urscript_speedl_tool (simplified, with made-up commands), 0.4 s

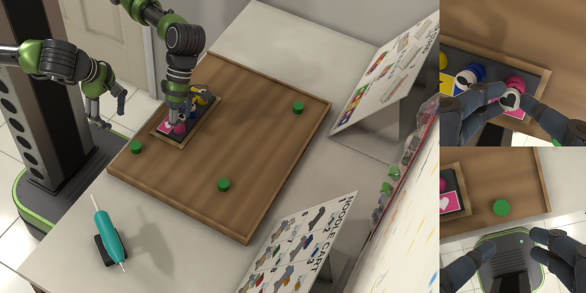R -238 1066 896, 20 97 -15, -63 0 -78, 36, tips 0 -27 146, 12 26 146, -12 26 146. L -68 1106 933, 3 100 9, -31 9 -95, 13, tips 0 14 144, 12 -15 146, -12 -16 146. Base. Camera 1201, 3 80 60, 100 -3 0

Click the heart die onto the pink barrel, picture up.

right: speedl(in_tool([0.000, 0.000, 0.000, 0.00, 0.00, 0.00]), a=5)
right: rq_move(182)
right: set_thumb([0.000, 0.000, 0.000])
right: set_index([0.000, 0.000, 0.000])
right: set_middle([0.000, 0.000, 0.000])
left: speedl(in_tool([-0.003, 0.002, 0.008, -0.01, 0.00, 0.00]), a=5)
left: rq_move(255)
left: set_thumb([0.000, 0.000, 0.000])
left: set_index([0.000, 0.003, -0.001])
left: set_middle([0.000, 0.003, -0.004])
set_base([0.000, 0.000, 0.000])
